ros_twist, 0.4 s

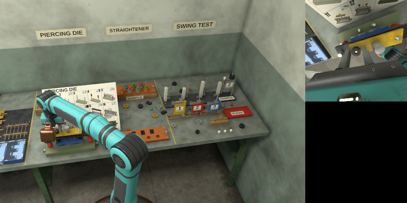R 396 313 150, 0 0 -100, -3 -100 0, 34. Base. Camera -685 -33 1300, 74 -12 -67, -13 -99 3

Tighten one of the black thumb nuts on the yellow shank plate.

twist: {linear: {x: 0.000, y: 0.000, z: 0.000}, angular: {x: 0.00, y: 0.01, z: -2.07}}
gripper: {position: 0.011}
cmd_vel: {linear: {x: 0.000, y: 0.000}, angular: {z: 0.000}}
